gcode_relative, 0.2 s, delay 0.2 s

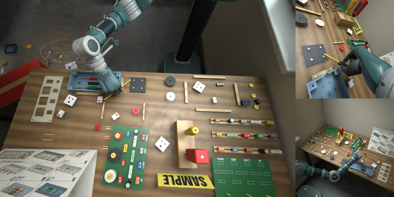R 569 -484 79, 2 0 -100, 76 65 1, 0, tips 15 37 124, 17 58 125, 7 45 63, -11 42 56, -22 42 51. Base. Camera 809 -330 667, -33 -1 -95, -6 100 1

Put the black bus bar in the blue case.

G91 G1 X-15.9 Y-45.5 Z-6.0 A0.6 B-0.5 C-12.5 S0.0
